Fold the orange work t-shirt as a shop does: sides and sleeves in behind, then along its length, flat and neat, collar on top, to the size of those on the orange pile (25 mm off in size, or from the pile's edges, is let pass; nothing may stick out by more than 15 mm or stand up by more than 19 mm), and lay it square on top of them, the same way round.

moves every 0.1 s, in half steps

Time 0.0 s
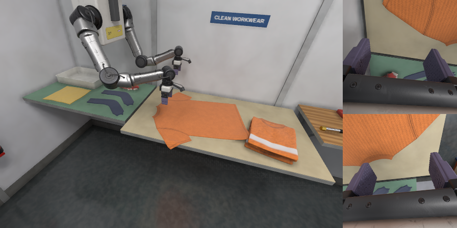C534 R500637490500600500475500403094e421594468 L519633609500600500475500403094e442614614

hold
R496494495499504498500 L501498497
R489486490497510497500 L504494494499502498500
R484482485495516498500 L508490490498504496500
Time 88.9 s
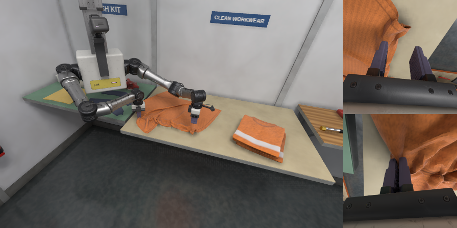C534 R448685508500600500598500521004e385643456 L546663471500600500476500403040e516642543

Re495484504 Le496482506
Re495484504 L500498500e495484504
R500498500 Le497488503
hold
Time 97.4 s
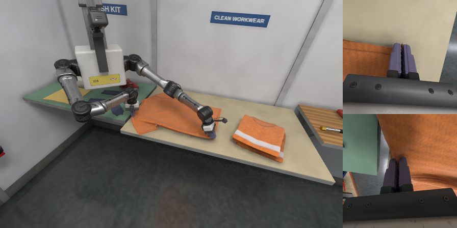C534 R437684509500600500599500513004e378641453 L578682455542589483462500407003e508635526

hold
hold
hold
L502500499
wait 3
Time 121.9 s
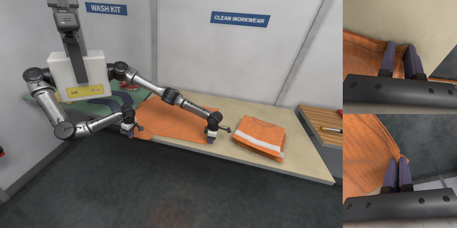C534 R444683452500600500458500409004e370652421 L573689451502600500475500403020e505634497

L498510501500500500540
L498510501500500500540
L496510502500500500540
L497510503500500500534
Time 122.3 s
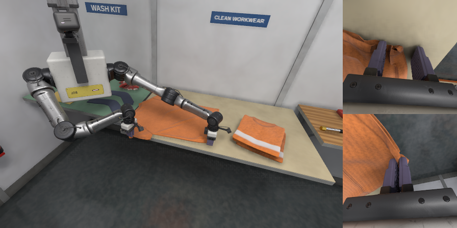C534 R445683452500600500458500409004e370652421 L573689451502600500475500403050e505634497

hold
hold
L496510502
L496512502
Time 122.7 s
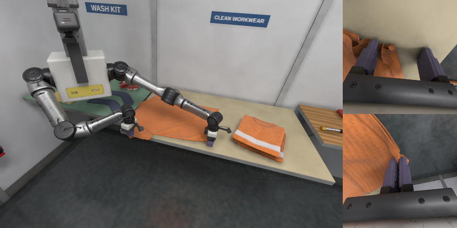C534 R445683452500600500458500409004e370652421 L573689451502600501475501403070e505634497

L495512498
L493512494
L492510488
L491510484496500502500
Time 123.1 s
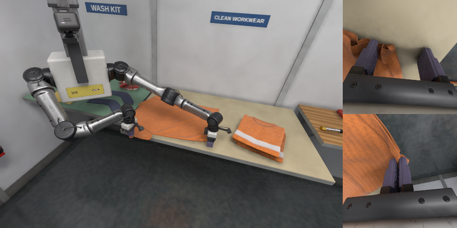C534 R445683452500600500458500409004e370652421 L573689450502600501475502403071e504633495

L490512483
L491512484
L491510484
L492510486
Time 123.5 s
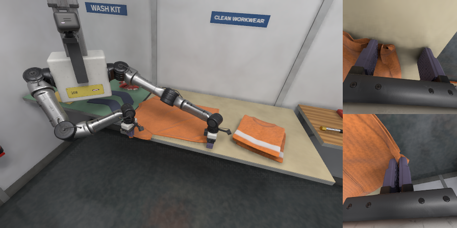C534 R445683452500600500458500409004e370652421 L572689447502600501475502403071e504633492

L492510488
L493510490
hold
hold
L494512496
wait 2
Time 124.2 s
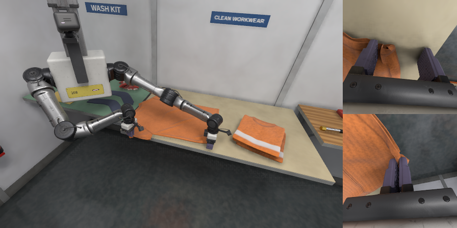C534 R445683452500600500458500409004e370652421 L572689446502600501475502403071e503632490

hold
L494500496
L494488496495500503500
L496478500495500503500
L495468504496500502500
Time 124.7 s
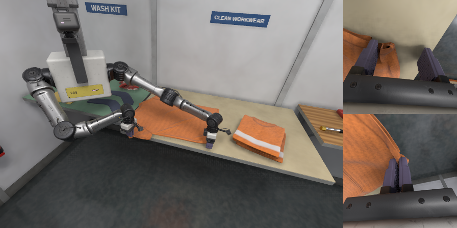C534 R444683452500600500458500409004e370653421 L571686445501600499475499403071e504632493

L484470509
L471478513499500503500
L464484517
L465486514
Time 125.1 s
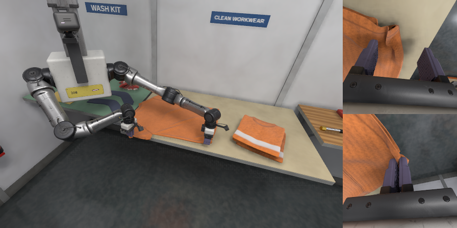C534 R444683452500600500458500409004e370652421 L565681448500600499475499403071e506636505

L473486513
L480488509501500502500
L489494505
hold
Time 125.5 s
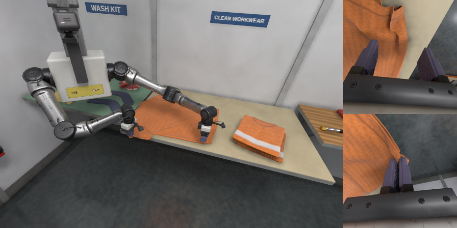C534 R444683452500600500458500409004e370652421 L561678450500600499475499403071e507638511

hold
hold
hold
L502502499500498500460
L505504496500496500460
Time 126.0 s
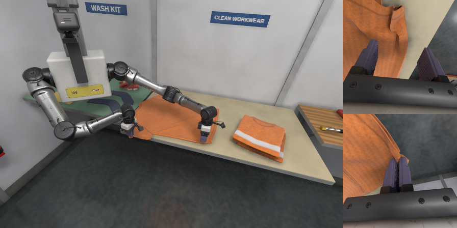C534 R444683452500600500458500409004e370652421 L561679450500600499476499403071e507638511

L506506495500494500460
L506508495500494500460
L508508494500492500468
L511508495502492499500
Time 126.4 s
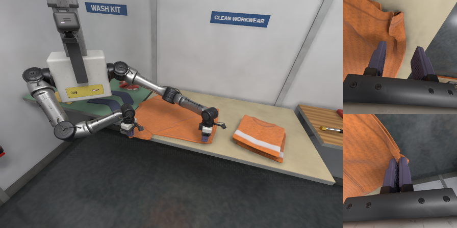C534 R444683452500600500458500409004e370652421 L563680449499600499481499402041e506638508

L509512496502492499500
L507518497
L504522498500498500500
L500524500500498500500
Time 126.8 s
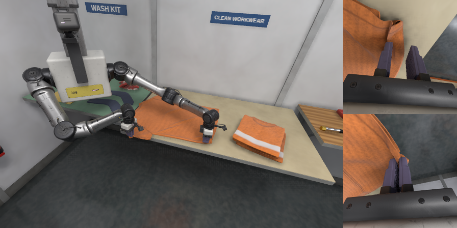C534 R444683452500600500458500409004e370652421 L564684448500600500484499401027e505638505

L500524500
L500522500
L500518500
L500516500
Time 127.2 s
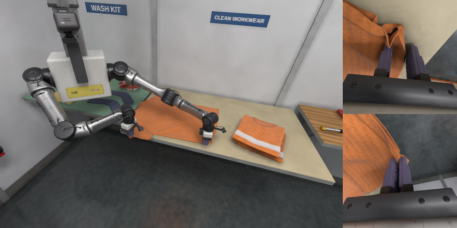C534 R444683452500600500458500409004e370652421 L564688448500600500485500401027e505640504

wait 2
L497506499
hold
L497506499500500500473
hold
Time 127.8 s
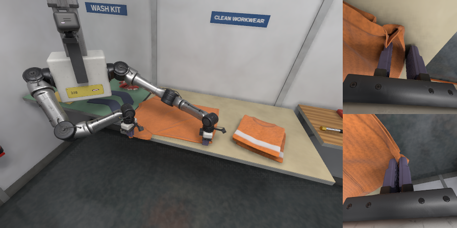C534 R444683452500600500458500409004e370652421 L565689448500600500485500401027e504640504

hold
hold
hold
hold
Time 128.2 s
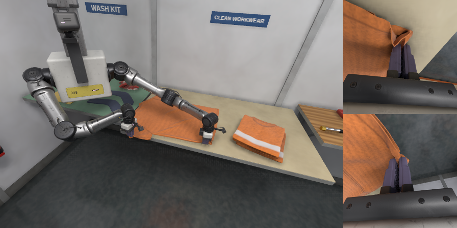C534 R444683452500600500458500409004e370652421 L565689448500600500485500401003e504640504

hold
L496506502
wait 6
R498500496 L497502499
R498498492e499486487 L496496495500502500500
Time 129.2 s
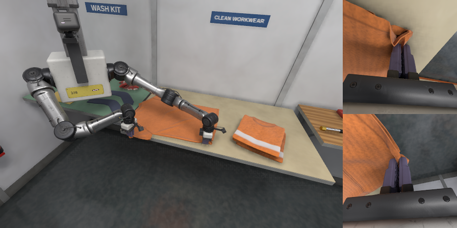C534 R444683452500600500458500409004e370652421 L565689448500600500485500401002e504640504

R499498487e498478481 L497490493
R499496483e498478481 L500484491499502498500
R501498482e496482482 L502480490
R501496482e497482484 L500478491499502498500
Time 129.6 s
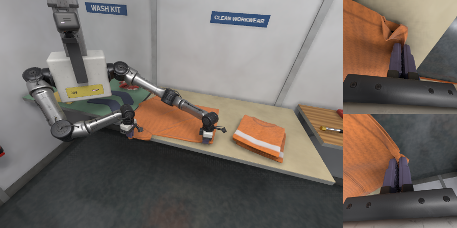C534 R444682449500600500458500409004e370648417 L564686446501600500484500401002e505639503

R500496480500498500500e497480484 L501482488498502496500
R501496478e494480483 L502486486500502496500
R498498477e493486485 L502490481499504494500
R498500477 L503492479498506492500
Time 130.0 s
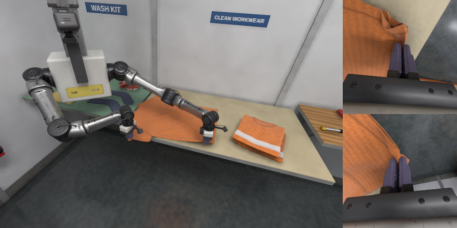C534 R444681444500600500459500409004e369644414 L565682443505600499482500402002e505637501

R498502477 L503496479498506492500
R498500477 L504496476498506492500
R499500474 L504494476496506491500
R499500474 L504494474496506491500
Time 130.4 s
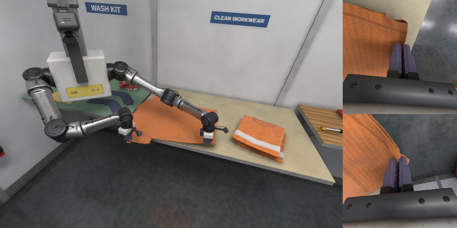C534 R444682440500600500459500409004e367643412 L566681439510599498478500402002e504637498

R497500475 L504496476498506490500
R497500475 L504498474498504492500
R498500472 L500500471498504492500
R499500474 L498500468497504493500
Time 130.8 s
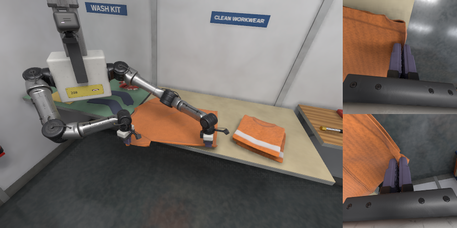C534 R444682433500600500459500409004e366643410 L566681432517598495474500403002e503637495

R498500477 L499502470497504493500
R498500477 L498502472498504492500
R499502478 L498502472498504492500
R499502478 L499502474497504495500
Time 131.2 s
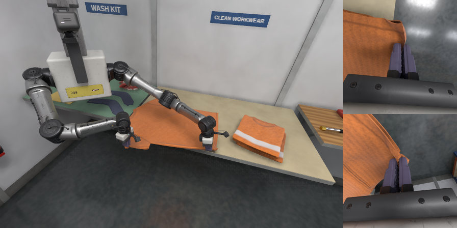C534 R443682428500600500459500409004e364642408 L566681426523597493471500404002e501637490

R498500481 L500502476497504495500
R498500481 L498502477497504495500
R499500483 L497502479497502495500
R500500485 L498502481497502495500
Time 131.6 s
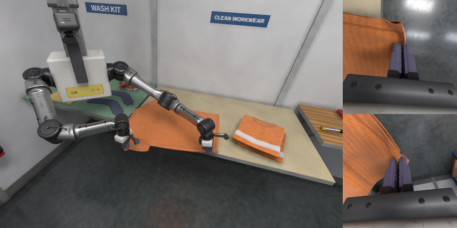C534 R443682424500600500459500409004e363641407 L566682421526596491469500405002e500636487

R500500487 L499500483
R499500487 L500500485498502496500
L500500491
hold
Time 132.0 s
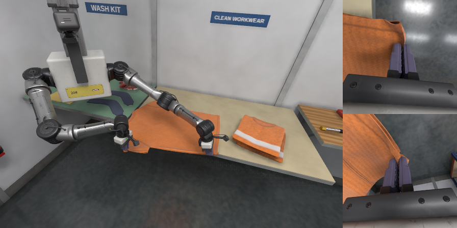C534 R443682422500600500459500409004e363641407 L565682418529595490468499405002e499636485

hold
hold
hold
hold
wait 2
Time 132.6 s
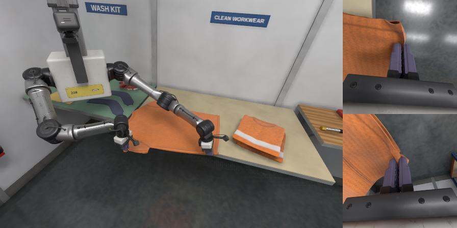C534 R443682422500600500459500409004e363641407 L565682418529595490468499405002e499636485

hold
R501488502 L501494502501502497500
R503472505 L502488504499504494500
R503462507500498500500 L503484507498504490500
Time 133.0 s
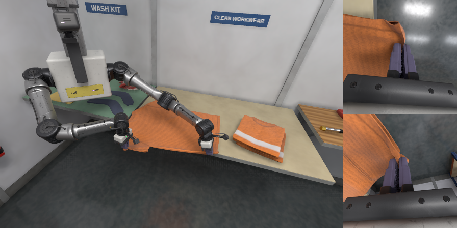C534 R443678422500600500459500409004e363640406 L566680419531594489466500406002e500637487

R505458511 L502482510496504491500
R507456519500498500500 L503482512496506491500
R509454524500496500500e517470499 L504482514496506491500
R509450529500496500500e519452493 L506482517495506489500
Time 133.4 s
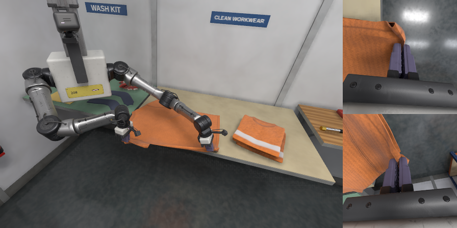C534 R445668427500600500461500408004e366635406 L566676421538591485463500407002e502639494

R511448533500496500500e520448495 L506482517495506489500
R512452536500496500500e522446499 L505482520495508489500
R512454541500494500500e526446504 L506484523495508489500
R512456545500494500500e526452508 L507486525495506489500
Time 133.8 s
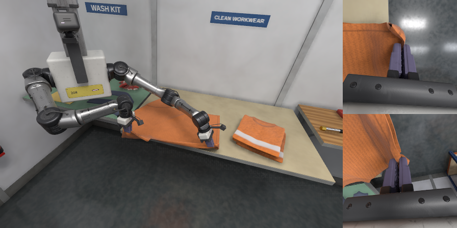C534 R447657435500600500465500406004e371623406 L567672426545587479458500409002e505640504

R513460547500494500500e527452512 L507488525495506489500
R515466546501494502500e525462515 L507490525496506491500
R514472544501494502500e527476521 L506494523496506491500
R513478542500494500500e522484519 L507496521497506493500
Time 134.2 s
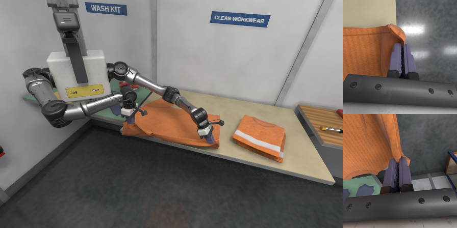C534 R450651444500600500468500405004e377615409 L569670431549583475455500411002e506640513

R512482541e518476516 L507498521497506493500
R510486535500498500500e517468514 L504498518496504495500
R509488529502498499500e517474514 L504496514496502495500
R506492517502498499500
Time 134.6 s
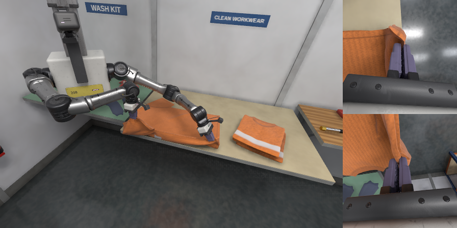C534 R452647453500600500471500404004e381610413 L570670435553580471452500412002e507639520

L501500502
hold
hold
hold
R502500499
